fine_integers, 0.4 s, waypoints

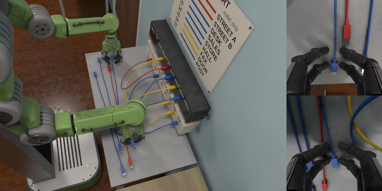R 388 -202 14, 0 0 -100, 100 -1 0, 17, tips 19 -17 146, 18 16 146, -18 17 146, -18 -17 146. L 406 271 15, 1 -1 -100, -99 10 -1, 21, tips 19 19 146, 18 -19 147, -18 -19 146, -18 19 146. Base. Camera 254 -530 925, 23 49 -84, 95 -29 10
38831,-20160,1449,-22308,-22086,14,1689,1871,-1657,14642,1842,1632,14612,-1842,1683,14615,-1842,-1652,14632,40613,27095,1470,-21040,23319,-123,2108,1860,1852,14633,1842,-1856,14657,-1842,-1869,14645,-1842,1866,14628,0,0,0

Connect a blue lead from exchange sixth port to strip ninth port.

38851,-20193,1373,-22352,-22151,-21,877,1871,-1256,14640,1842,1236,14612,-1842,1285,14614,-1842,-1261,14618,40580,27057,1393,-21045,23314,-127,1199,1860,1452,14633,1842,-1357,14656,-1842,-1368,14645,-1842,1451,14624,-53,-48,-4
